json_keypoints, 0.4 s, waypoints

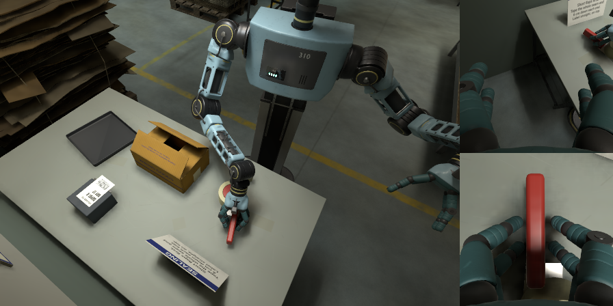R 530 -30 33, 49 7 -87, 15 -99 0, 31, tips 19 -23 131, 19 24 131, -19 23 131, -19 -24 131. L 432 430 334, 62 -44 -65, -57 -82 0, 112, tips 19 66 131, 19 -66 131, -19 -65 131, -19 66 131. Base. Camera 877 46 914, -59 -18 -79, -34 94 4
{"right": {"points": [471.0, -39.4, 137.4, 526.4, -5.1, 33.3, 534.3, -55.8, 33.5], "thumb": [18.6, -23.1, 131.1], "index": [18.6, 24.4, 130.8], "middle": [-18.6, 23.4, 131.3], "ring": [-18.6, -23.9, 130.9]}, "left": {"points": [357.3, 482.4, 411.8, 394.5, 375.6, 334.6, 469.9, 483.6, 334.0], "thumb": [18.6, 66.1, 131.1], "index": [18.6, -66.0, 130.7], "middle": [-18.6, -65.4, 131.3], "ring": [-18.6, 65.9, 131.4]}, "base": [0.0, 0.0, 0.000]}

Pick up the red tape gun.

{"right": {"points": [471.1, -39.4, 137.4, 527.5, -11.8, 33.4, 533.3, -49.1, 33.5], "thumb": [18.6, -15.2, 131.1], "index": [18.6, 18.0, 130.7], "middle": [-18.6, 15.5, 131.2], "ring": [-18.6, -17.2, 130.8]}, "left": {"points": [357.3, 482.4, 411.8, 394.5, 375.6, 334.7, 469.9, 483.6, 334.1], "index": [18.6, -65.9, 130.7], "middle": [-18.6, -65.3, 131.0], "ring": [-18.6, 65.7, 131.5]}, "base": [0.0, 0.1, 0.000]}
